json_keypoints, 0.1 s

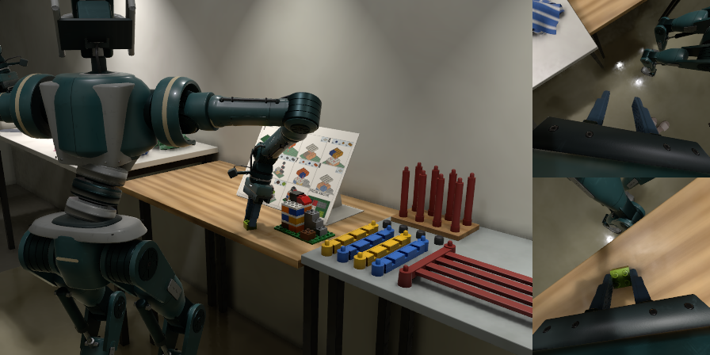R 218 -345 25, -15 20 -97, 79 61 0, 30. L 285 501 322, 9 -33 -94, -97 -24 -1, 40. Base. Camera -1185 -809 584, 92 27 -28, 28 -96 -1
{"right": {"points": [236.2, -369.1, 140.8, 198.0, -360.7, 24.6, 238.0, -330.0, 24.6]}, "left": {"points": [274.1, 540.8, 434.5, 255.4, 493.7, 321.6, 314.0, 508.4, 321.9]}, "base": [0.0, 0.0, 0.000]}

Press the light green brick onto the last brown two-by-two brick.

{"right": {"points": [235.8, -369.7, 155.7, 209.7, -352.1, 39.4, 225.7, -339.8, 39.5]}, "base": [-0.1, 0.0, 0.000]}
